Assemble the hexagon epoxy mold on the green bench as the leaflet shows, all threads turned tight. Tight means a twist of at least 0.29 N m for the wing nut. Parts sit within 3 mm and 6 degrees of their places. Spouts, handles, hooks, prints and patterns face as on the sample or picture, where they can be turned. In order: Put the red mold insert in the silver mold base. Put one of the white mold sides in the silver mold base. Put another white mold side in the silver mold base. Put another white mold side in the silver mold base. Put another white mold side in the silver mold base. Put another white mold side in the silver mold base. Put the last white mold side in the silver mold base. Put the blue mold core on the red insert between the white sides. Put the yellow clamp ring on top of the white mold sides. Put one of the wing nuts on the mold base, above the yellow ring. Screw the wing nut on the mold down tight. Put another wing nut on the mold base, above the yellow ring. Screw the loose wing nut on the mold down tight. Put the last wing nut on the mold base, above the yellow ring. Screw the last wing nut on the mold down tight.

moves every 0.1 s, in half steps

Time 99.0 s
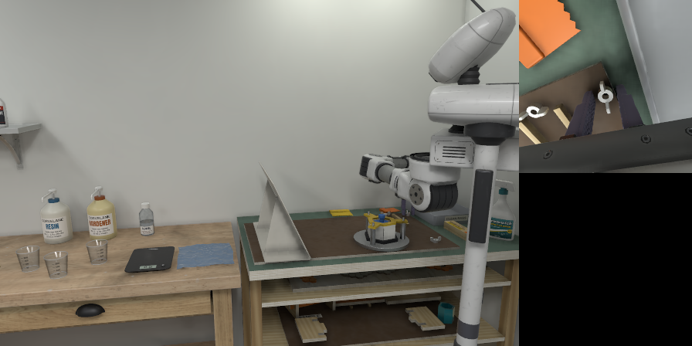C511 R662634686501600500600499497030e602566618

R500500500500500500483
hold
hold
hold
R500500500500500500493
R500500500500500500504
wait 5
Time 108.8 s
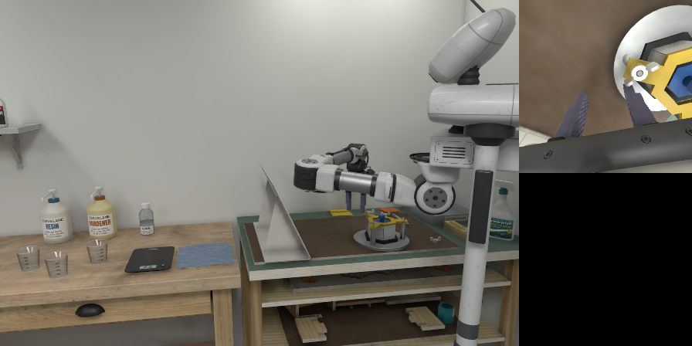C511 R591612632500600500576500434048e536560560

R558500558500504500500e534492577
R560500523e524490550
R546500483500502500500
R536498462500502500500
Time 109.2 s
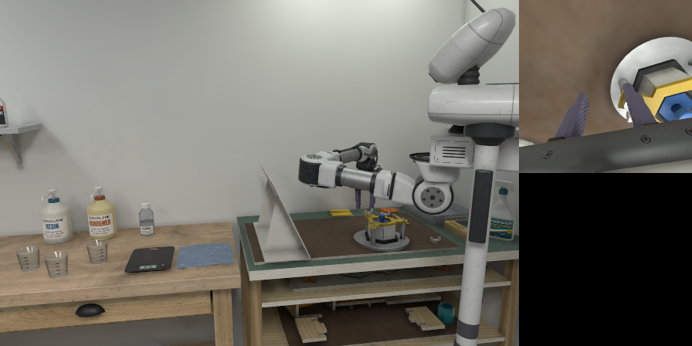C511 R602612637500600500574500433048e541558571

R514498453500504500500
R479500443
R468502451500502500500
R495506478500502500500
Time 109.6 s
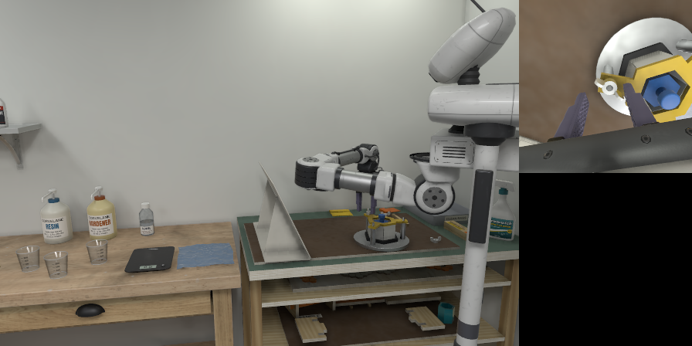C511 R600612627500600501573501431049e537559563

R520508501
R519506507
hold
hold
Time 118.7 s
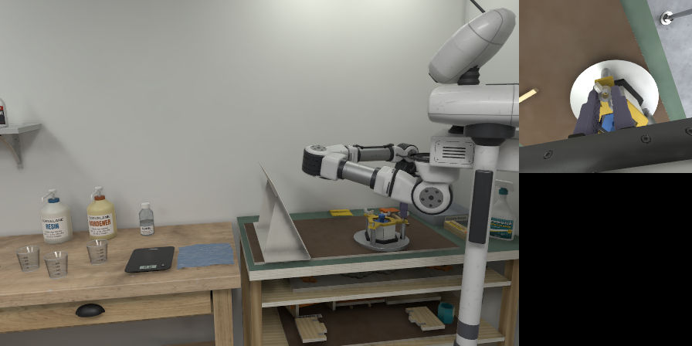C511 R629611607500600501485501401017e544551575

R500504500
R500502500
hold
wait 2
R500502500
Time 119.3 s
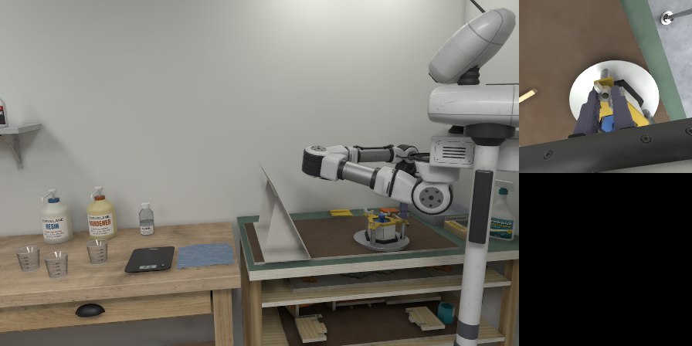C511 R629612607500600501485501401017e544552575

R500506500e500498500
R500510500e500498500
R500510500500508500500e498500499
R500506500500546500500e497512501
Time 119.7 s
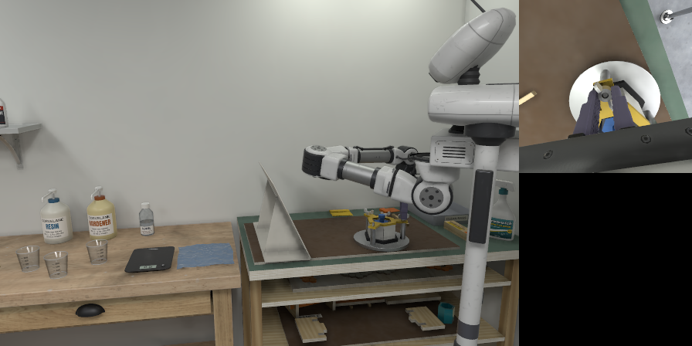C511 R629613607500600501481501402017e544552575

R500506500500590500500
R500506500500616500500e496532504
R500506500500622500500
R500506500500624500500
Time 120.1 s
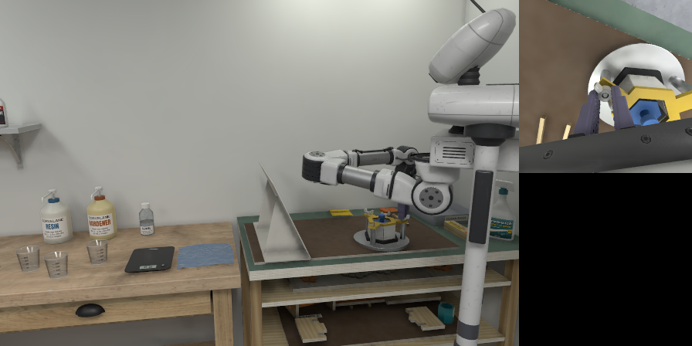C511 R629613608500600501418501443017e544557576

R498506499500624500500e498530504
R498506499500624500500
R498506499500622500500
R498504499500622500500e501524503
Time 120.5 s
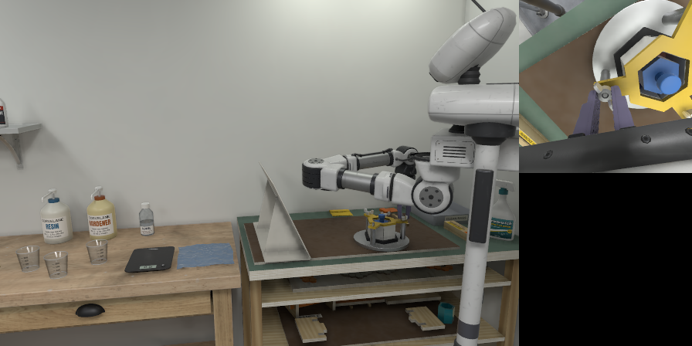C511 R629613608501600501403500522017e544562577

R496504498500616500500
R496504498499578502500
R496504498499534502500
hold
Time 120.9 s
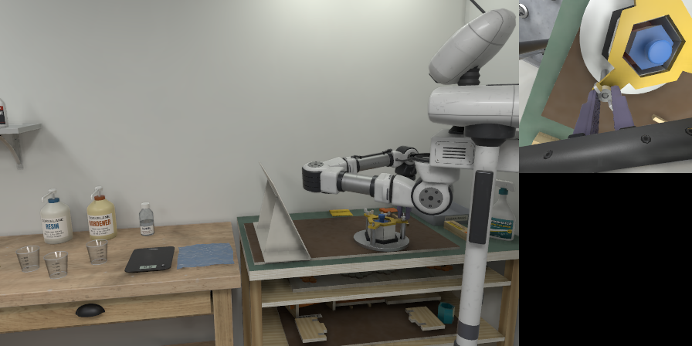C511 R629613608501600501422500562017e544565577

hold
R496504498499500502531
hold
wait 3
R498502499
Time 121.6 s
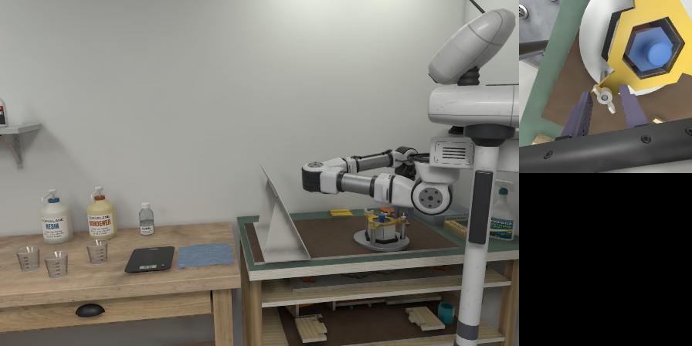C511 R629613607500600501422500562045e544566577

hold
hold
R504500502
R521498512
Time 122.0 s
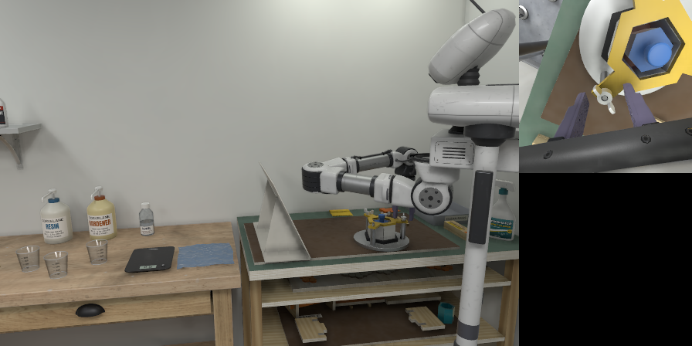C511 R629613607500600501422500562048e544565577

R541496520500498500500
R551496514500488500500
R548498497500476500500
R544498484500470500500e528482534
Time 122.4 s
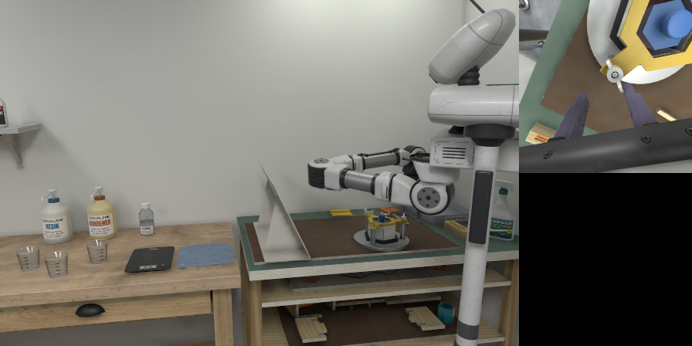C511 R638613610500600500417500556048e551564586

R537498476500468500500e523484527
R512498453500468500500e498488499
R483500436501468498500e472496466
R461502452501468498500e459500448
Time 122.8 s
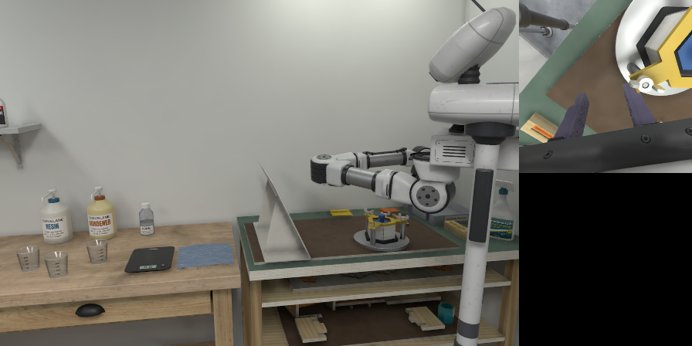C511 R640613601500600501407500537048e551561587

R456500485500468500500e464496451
R456500512497468501500
R460500527497468501500
R475500559500468500500
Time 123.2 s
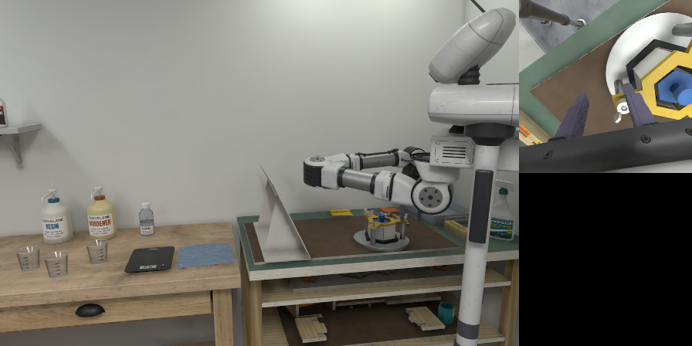C511 R632613601500600500401500515048e545561578

R496502585500470500500
R521502575500470500500
R537500543502468501500e537486547
R545500518502468501500e535478542
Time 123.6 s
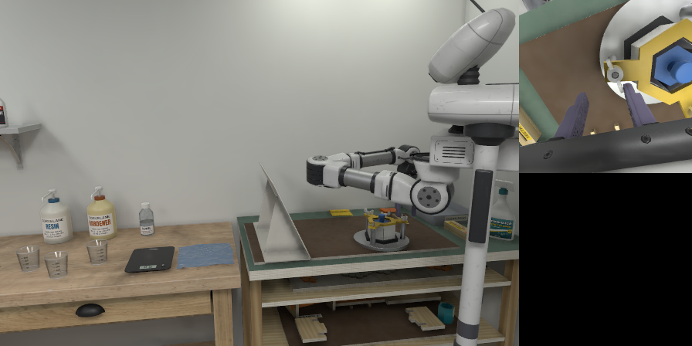C511 R635613614500600500400500493049e549561584

R544500502502468501500e533480536
R538500468500470500500
R527498437500470500500
R499498439500468500500
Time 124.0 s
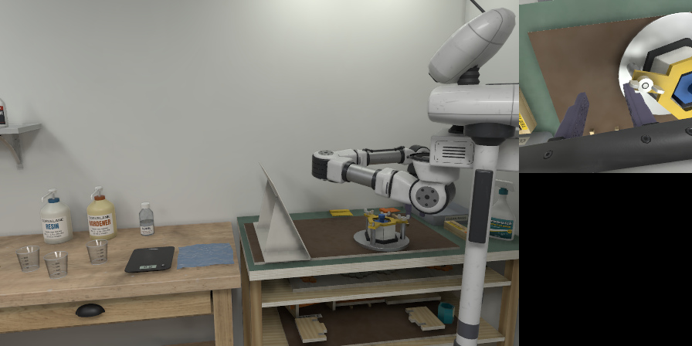C511 R642613609500600500404500472048e554558589

R474498463500468500500
R457500483500468500500
R453500497500468500500
R447500532500468500500e468500455
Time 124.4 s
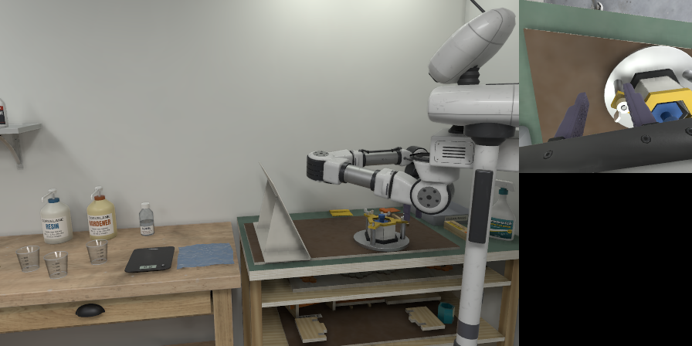C511 R635613604500600501413501452048e548557581

R446502565498468499500e478498467
R469502572500468500500
R501502556500468500500
R524498541502470501500
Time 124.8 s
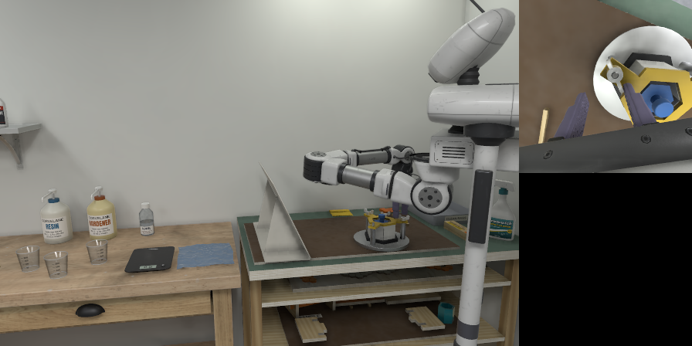C511 R629613616501600501426501433049e546557579

R532500529500470500500
R550500498500468500500
R562500466500468500500e534484539
R538498450500468500500e517482515
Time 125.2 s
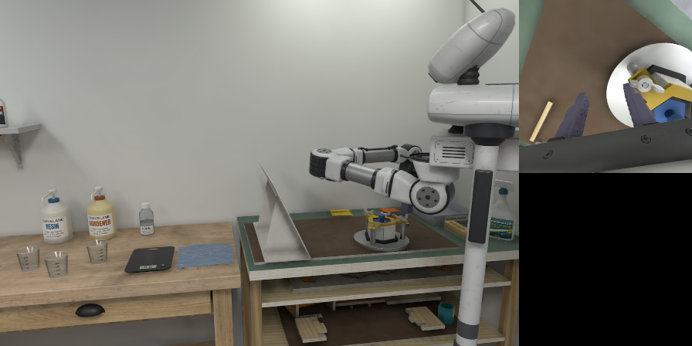C511 R636613618500600500440501420048e552555587

R502498454500468500500e494482486
R477500462500468500500e474494467
R465500467500470500500e469496458
R444500490500470500500e460502445
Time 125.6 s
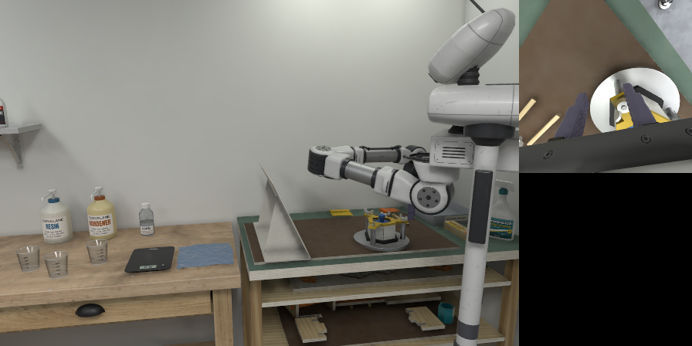C511 R636613609500600501461501408048e549553582

R430502510500468500500e458504437
R457504506500468500500e475500461
R497508487500470500500e497494492
R517506484499482502500
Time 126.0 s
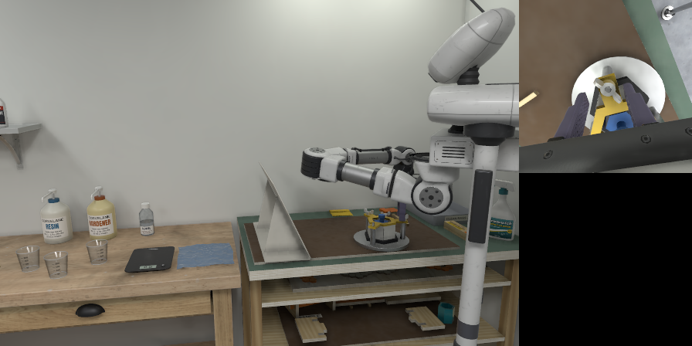C511 R628613608501600501482501402048e544553574

R508504493
hold
hold
hold
R500500500500500500464
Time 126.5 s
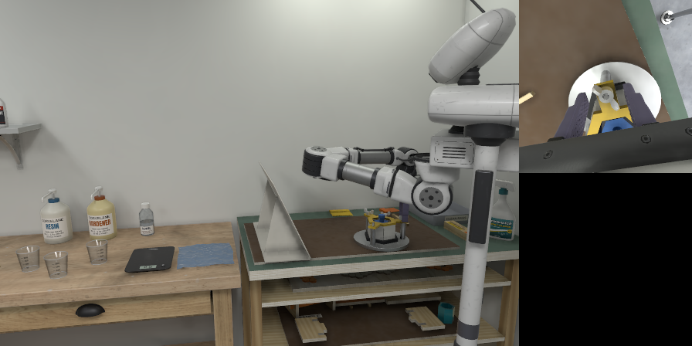C511 R629614608500600501485501401048e545552575

R500500500
hold
hold
hold
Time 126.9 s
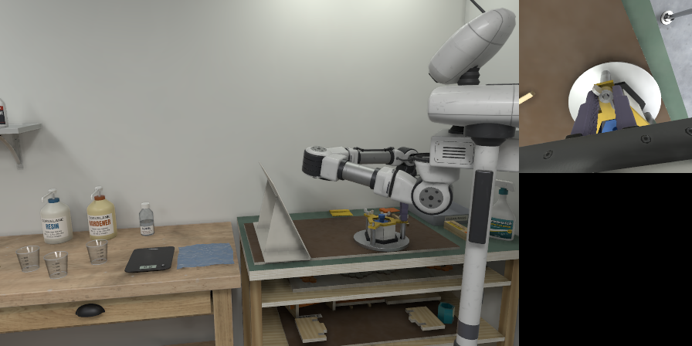C511 R629614607500600500485500401019e545552575

hold
hold
hold
R502500501501522498493
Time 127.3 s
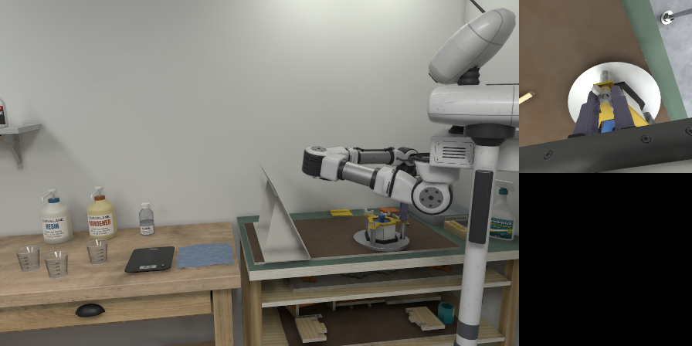C511 R629614607500600501485500401018e545552575

R502500501501564498500
R502500501500598500500e497524505
R502500501500610500500
R502500501500612500500e496520503
